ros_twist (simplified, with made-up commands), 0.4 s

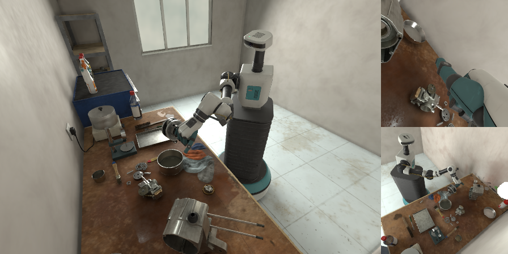R 734 -251 265, 1 -22 -98, 85 -52 12, 0, tips 66 95 80, 23 48 58, 5 46 56, -12 46 59, -25 45 79. Camera 1298 -12 786, -77 -29 -56, -33 94 -4

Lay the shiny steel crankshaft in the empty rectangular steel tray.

twist: {linear: {x: -0.037, y: -0.036, z: -0.022}, angular: {x: 0.00, y: 0.00, z: -0.04}}
gripper: {position: 0.000}
thumb: {thumb_x: 0.000, thumb_y: 0.000, thumb_z: 0.000}
index: {index_x: 0.000, index_y: 0.000, index_z: 0.000}
middle: {middle_x: 0.000, middle_y: 0.000, middle_z: 0.000}
ring: {ring_x: 0.000, ring_y: 0.000, ring_z: 0.000}
little: {little_x: 0.000, little_y: 0.000, little_z: 0.000}
